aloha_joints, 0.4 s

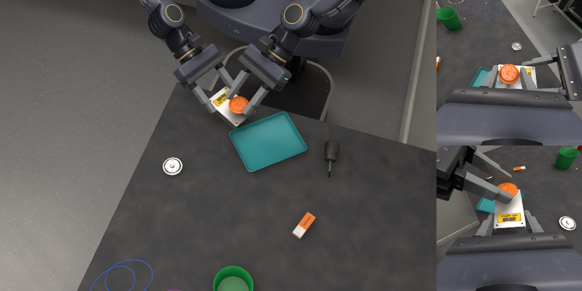R joints 26 43 46 111 9 10 105, 504 12 896, 35 77 -54, 91 -41 0, 64. L joints -3 22 18 120 63 -14 95, 521 60 934, 70 -34 -63, -44 -90 0, 47. Torso joints 422. Camera 1114 269 1832, -45 -20 -87, -38 92 -2
[-0.048, 0.382, 0.307, 2.092, 1.104, -0.239, 1.650, 0.42, 0.454, 0.751, 0.799, 1.936, 0.158, 0.169, 1.840, 0.58, 0.422]

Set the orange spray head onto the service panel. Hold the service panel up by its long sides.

[-0.033, 0.379, 0.326, 2.107, 1.074, -0.249, 1.676, 0.34, 0.453, 0.750, 0.799, 1.932, 0.159, 0.174, 1.841, 0.49, 0.422]
